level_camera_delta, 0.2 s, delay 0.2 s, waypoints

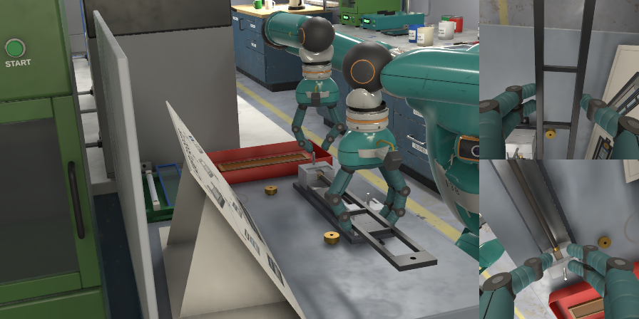R 146 389 1231, -1 100 1, -99 -1 11, 17, tips 0 -17 144, 12 18 146, -12 18 146. L 172 389 838, 0 100 0, -97 0 -26, 50, tips 0 33 145, 12 -34 146, -12 -34 146. Base. Camera 1334, -2 32 95, 100 6 0

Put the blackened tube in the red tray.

R533548432499460499506t500495502i500502500m500502501 L500500499500500499485t500472491i500523494m500523494 B500500500
